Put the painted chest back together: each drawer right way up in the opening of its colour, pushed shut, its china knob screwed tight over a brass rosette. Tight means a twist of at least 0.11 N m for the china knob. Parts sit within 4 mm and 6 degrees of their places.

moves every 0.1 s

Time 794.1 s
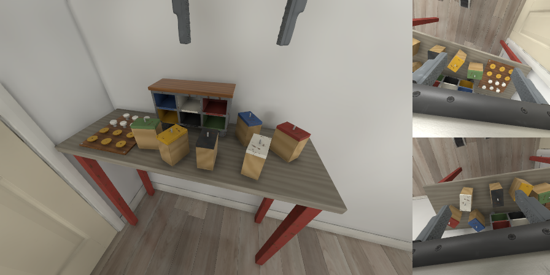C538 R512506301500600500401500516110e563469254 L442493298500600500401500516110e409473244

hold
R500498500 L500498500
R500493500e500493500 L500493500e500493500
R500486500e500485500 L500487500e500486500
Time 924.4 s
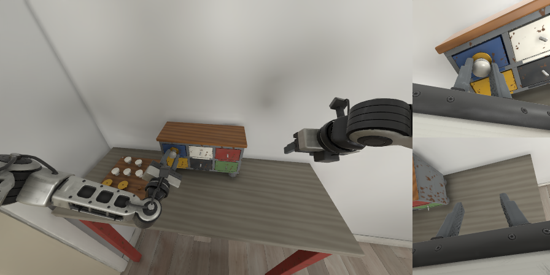C538 R574577326507583556599500489062e624515250 L472597345512500599580559491028e403560291

L500500501507500560500
L500500501506500555500e509488511
L500500501504500535500
hold
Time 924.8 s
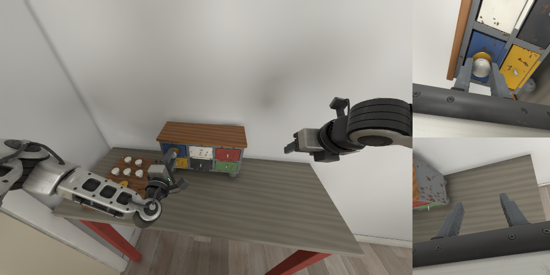C538 R574577326507583556599500489062e624515250 L472597345512500599508600499028e406556295

hold
L500500500500500500500
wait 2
L500500501500500499510
L500500501500500499508
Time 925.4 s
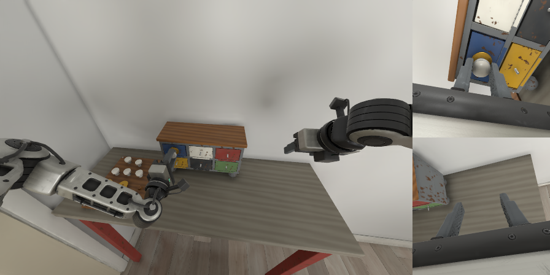C538 R574577326507583556599500489062e624515250 L472597345512500599506600499030e407556296

hold
hold
L500500499499500496500
L500500499497500476500
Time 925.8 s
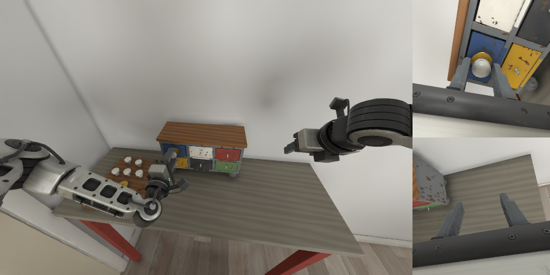C538 R574577326507583556599500489062e624515250 L472597345512500599509600499036e406556295

L500500500495500454500e494510491
L499501500493500443500
L500500500493500440500
L500500500493500440500e494512489
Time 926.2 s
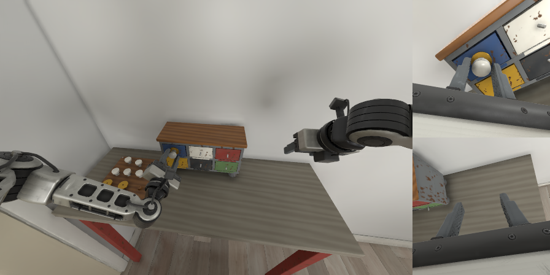C538 R574578326507583556599500489062e624515250 L472597345512500599567573492036e403561290

L500500500493500440500
L500500500493500440500
L500500500493500441500e496509491
L500500500493500441500
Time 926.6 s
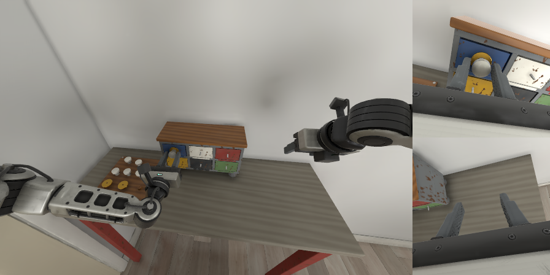C538 R574577326507583556599500489062e624515250 L472597345512500599599493488036e401565286

L500500500493500440500
L500500499493500440500e497509491
L500500500493500440500
L500500500493500440500
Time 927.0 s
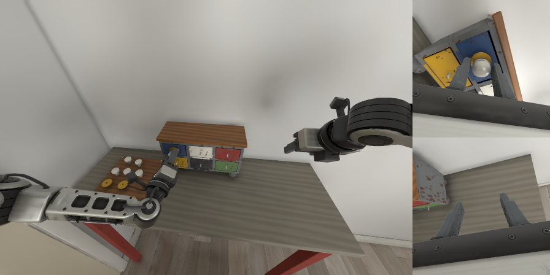C538 R574577326507583556599500489062e624515250 L472597345512500599547412494036e400569282

L500500500493500441500e498508491
L500500500493500441500
L500500500493500440500
L500500500493500440500e499507491
